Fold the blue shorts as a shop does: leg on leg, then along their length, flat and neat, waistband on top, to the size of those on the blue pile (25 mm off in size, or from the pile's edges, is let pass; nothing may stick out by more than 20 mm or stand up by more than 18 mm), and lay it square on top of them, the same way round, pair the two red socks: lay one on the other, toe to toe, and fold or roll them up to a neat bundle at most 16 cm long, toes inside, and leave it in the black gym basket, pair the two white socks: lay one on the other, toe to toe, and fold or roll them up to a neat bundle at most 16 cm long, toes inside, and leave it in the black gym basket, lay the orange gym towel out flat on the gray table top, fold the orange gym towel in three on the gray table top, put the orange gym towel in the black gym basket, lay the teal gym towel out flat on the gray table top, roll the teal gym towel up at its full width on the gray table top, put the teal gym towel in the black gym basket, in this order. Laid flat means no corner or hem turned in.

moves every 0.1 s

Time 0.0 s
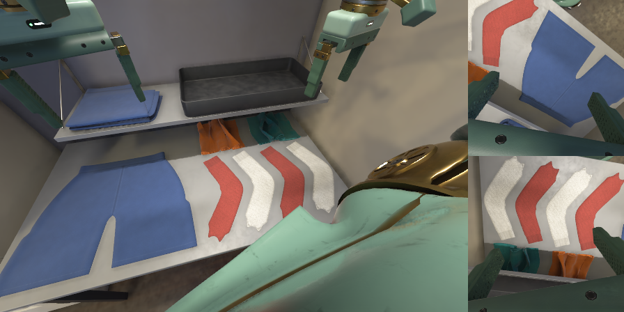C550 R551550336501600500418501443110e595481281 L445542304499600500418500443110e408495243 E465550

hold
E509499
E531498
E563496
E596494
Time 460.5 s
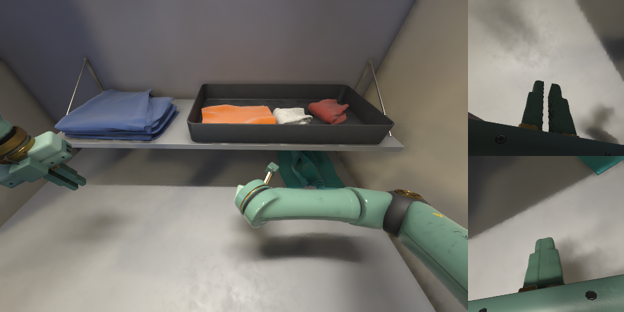C543 R517622324510578561597507475000e583582288 L404586310517597515582478553008e361542238 E500543

R508515507505496497500 L489516496500506500500
R508513507505497497500 L490514497500505500500
R505507504 L494508498499503500500
R501502500
L501500500500500500500
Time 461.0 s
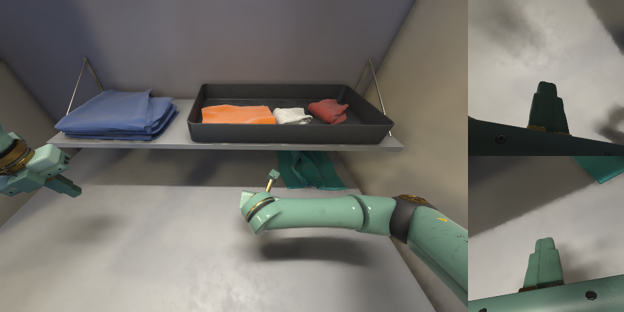C543 R520627327511574566598504480000e586583286 L399592309518598513585478547000e360542235 E500543

hold
hold
R504501504501499500500 L500499499
R509502509502499499500
R512502511503499499500
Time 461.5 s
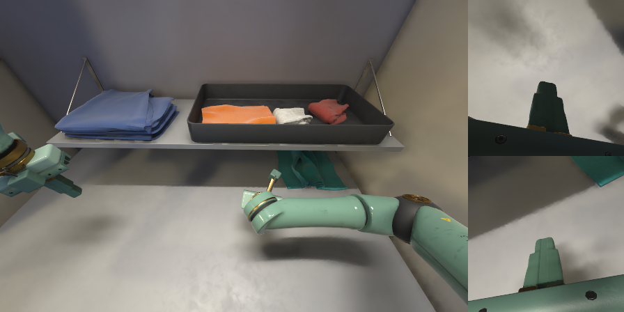C543 R522628329510573567598504481000e588582286 L400592308518597513585478547000e360542235 E500543

R512502512504498499500
R513503514504498499500
R514504515504498499500
R516504517505498498500
R517503518505498498500
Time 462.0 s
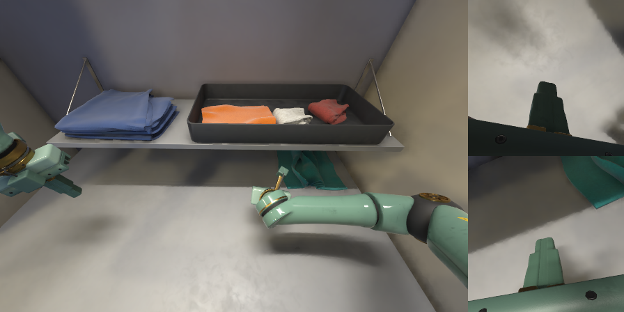C543 R529630337510567573599503484000e593579284 L400592308518597513585478547000e360542235 E500543

R517503519505498498500
R517504520505498498500
R518505521505498498500
R518504521506498499500
R518503522506498499500
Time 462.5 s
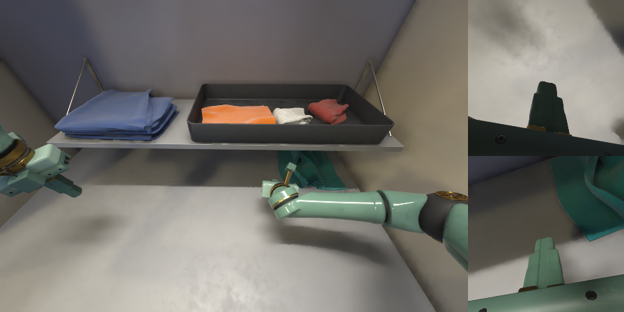C543 R539633349509559580599500488000e598576283 L400592308518597513585478547000e360542235 E500543

R518503522506497498500
R518503523505497498500
R518504522504498499500
R517503521503498500500
R517503521502498501500
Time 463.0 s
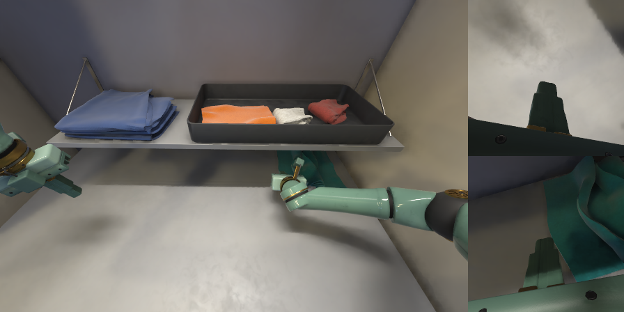C543 R549635361507552585600499493000e601574283 L400592308518597513585478547000e360542235 E500543

R516503521
R514503520501499500500
R510503519501498500500
R509504518501498501500e496496505
R507505516501499501500
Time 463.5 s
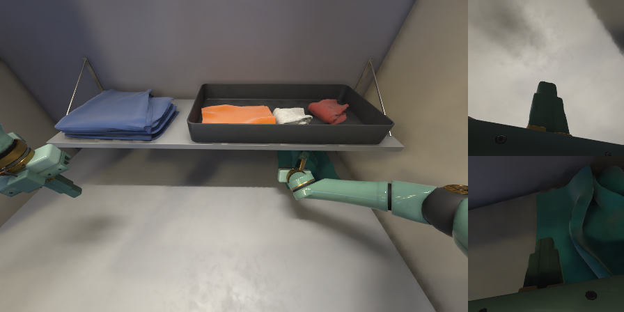C543 R556637373504551586600500496000e600572284 L400592308518597513585478547000e360542235 E500543

R505506514
R503506512
R503506510
R501504506
hold
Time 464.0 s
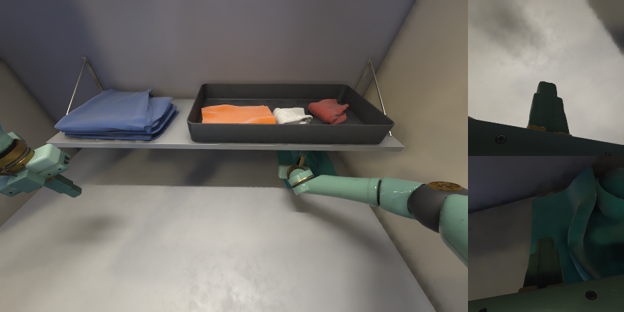C543 R557641379504550586600500496000e595573286 L400592308518597513585478547000e360542235 E500543

hold
hold
R501500500
R501501500
R501503500
R501503500
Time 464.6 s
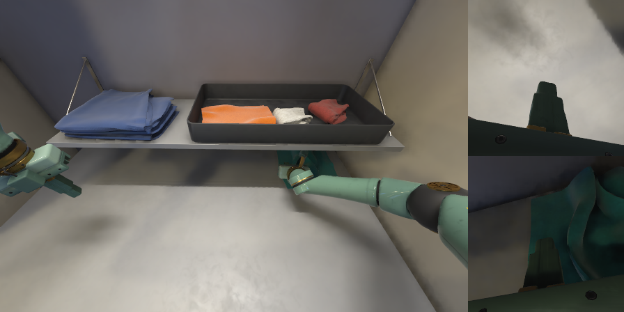C543 R558641379504550586600500496000e595573286 L400592308518597513585478547000e360542235 E500543

R501503500
R501504500
R501504500500501500500
R501504500
R501504500
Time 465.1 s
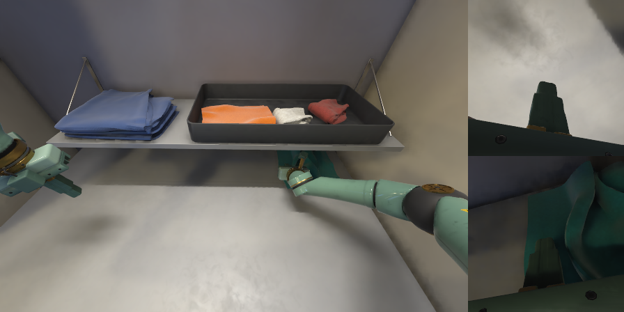C543 R558644379504550586600500495000e594575286 L400592308518597513585478547000e360542235 E500543

R501503500
R501501500
hold
hold
R500500500
R500501500
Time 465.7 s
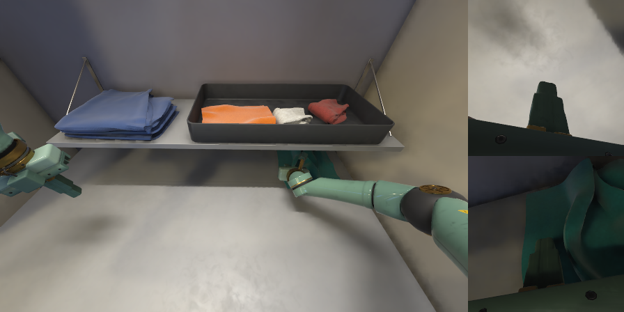C543 R559645380504550586600500495000e593575286 L400592308518597513585478547000e360542235 E500543

R500502499
hold
R501501500
R501502500
R500501499
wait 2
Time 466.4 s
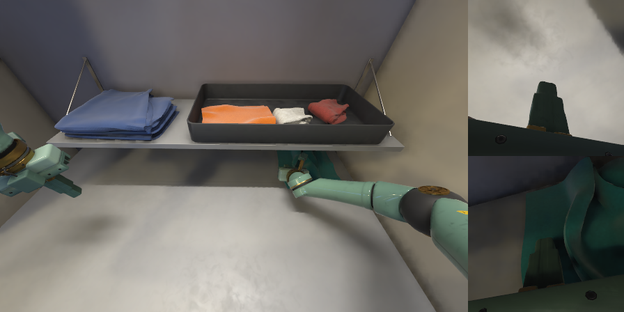C543 R559645380504550587600500495000e593576286 L400592308518597513585478547000e360542235 E500543

hold
R499501500
R496501500
R492501500500499500500
R490501500
R489501499
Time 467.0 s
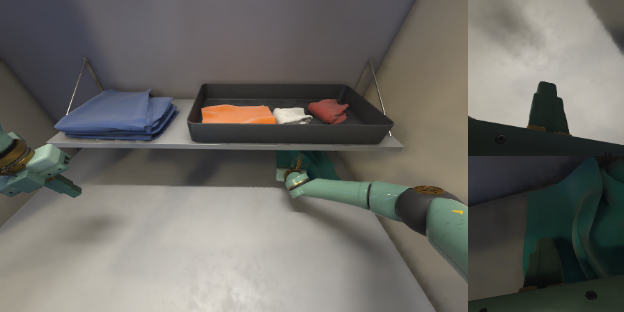C543 R556645380504550587600500496000e592577287 L400592308518597513585478547000e360542235 E500543

R488501499
R488501499499499500500
R487501499
R485501499500498500500
R485501499
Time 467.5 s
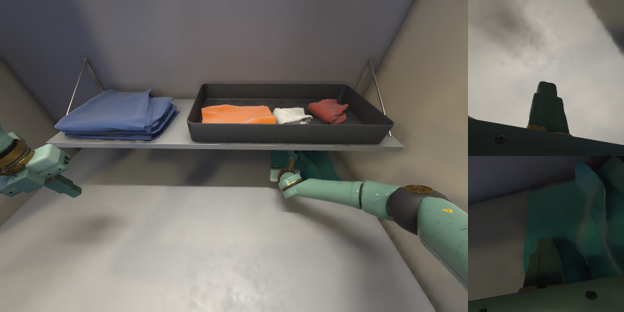C543 R549645380503549587600499497000e589577288 L400592308518597513585478547000e360542235 E500543

R485501498
R485501497500499500500
R484501497499498501500
R483501496
R483502496499498500500
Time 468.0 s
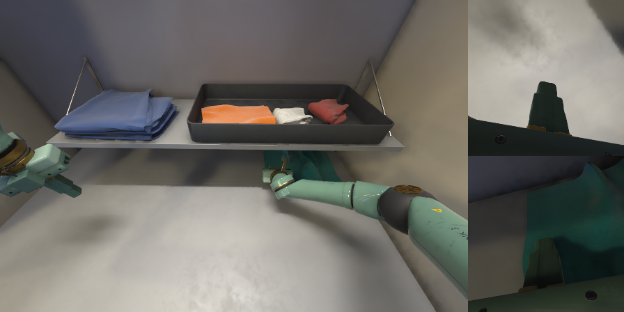C543 R540645378501550587600500499000e585579289 L400592308518597513585478547000e360542235 E500543

R483502496499498500500
R483501495
R481501495498498501500
R481502495
R482502494499498501500
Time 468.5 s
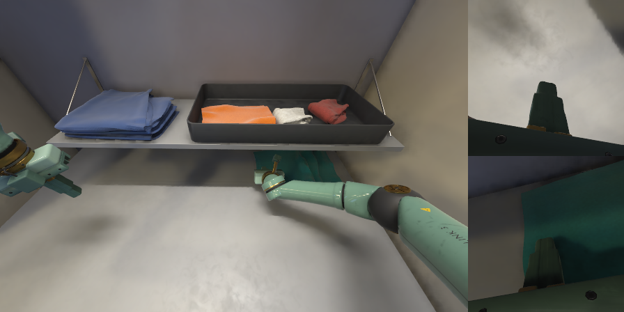C543 R531645376498551586600500502000e581580290 L400592308518597513585478547000e360542235 E500543

R482501494499498501500
R482501494498498501500
R482502494
R482501493498499500500
R483501493498498500500
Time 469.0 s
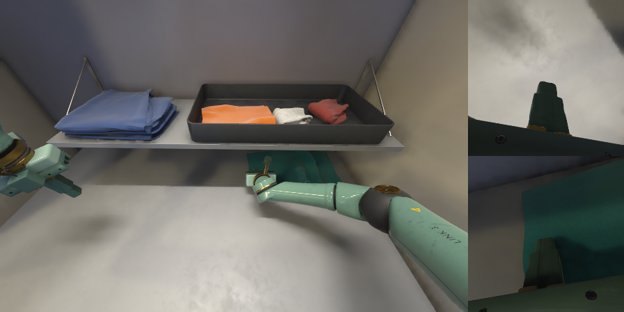C543 R522645373496553585600501505000e577581290 L400592308518597513585478547000e360542235 E500543

R484502493498498500500
R484502492497498501500
R485501491497498501500
R486501492
R487502492498499500500
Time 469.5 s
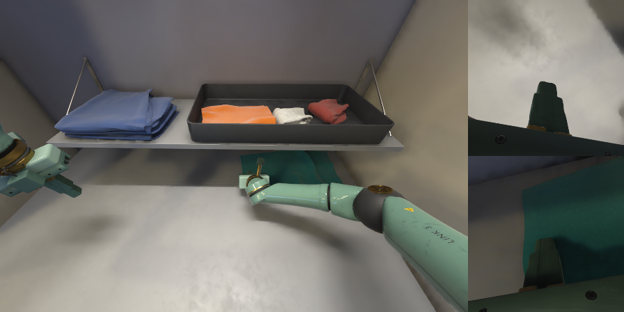C543 R515645369493555583600502507000e574581291 L400592308518597513585478547000e360542235 E500543

R487502491497498500500
R487501491
R488501492498499500500
R489502492497499501500 L500500500
R490502492
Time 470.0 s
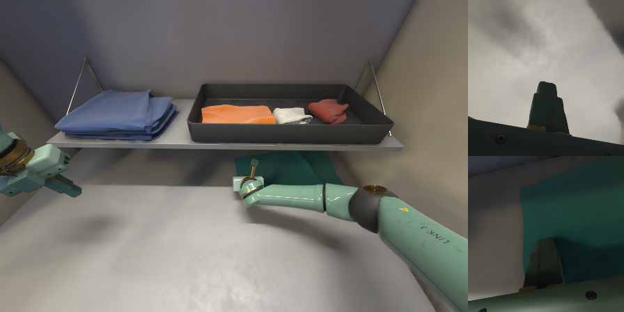C543 R509645365491558581600502509000e572582291 L400592308518597513585478547000e360542235 E500543

R491501493498499500500
R491501493
R492502494498499500500
R494502495
hold
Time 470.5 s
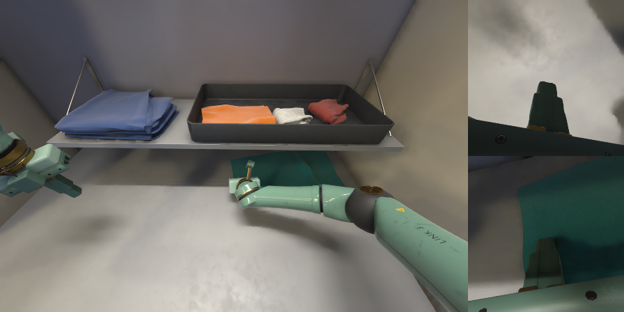C543 R505645363491560580599502510000e570582291 L400592309518597513585478547000e360542235 E500543

hold
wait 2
R497501497499499500500
R494501494498498501500
R491502492498498501500
R490502492498498500500
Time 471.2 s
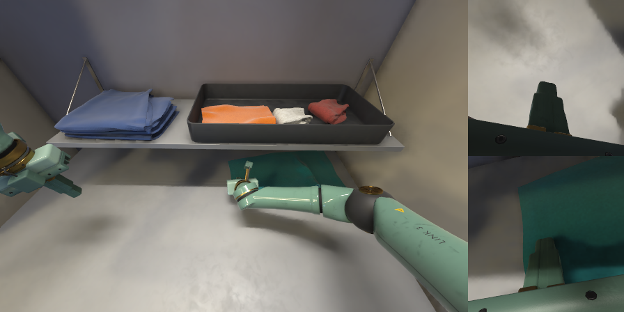C543 R503645361489561579599503512000e570582291 L400592308518597513585478547000e360542235 E500543

R489501490497498500500
R488502489497498501500
R486502489497498501500
R486502488496498500500
R486502488496498500500
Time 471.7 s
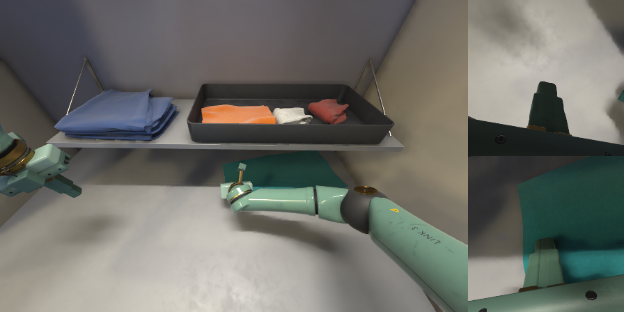C543 R496645355486564575599504515000e567583291 L400592308518597513585478547000e360542235 E500543

R485502487497497501500
R484502486497497501500
R484502485496497500500
R483502485495497500500
R483502485496497501500
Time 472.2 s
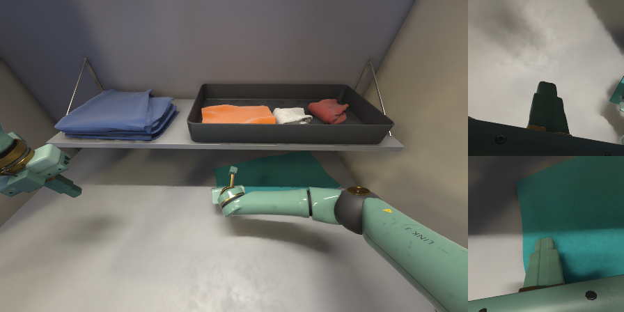C543 R488645348482569570598506520000e564583291 L400592308518597513585478547000e360542235 E500543

R482502484496497501500
R482502483496497501500
R481502483495497501500
R481502483495497500500
R481502482496497500500
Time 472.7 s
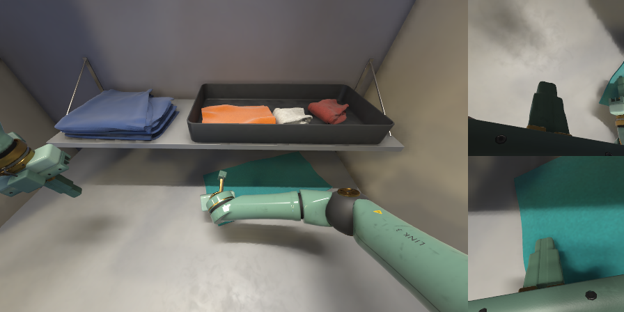C543 R478645340478573565597508524000e559584291 L400592308518597513585478547000e360542235 E500543

R480502481496496501500
R480502481495496501500
R480502481495497501500
R481502481495497500500
R481502481495497500500
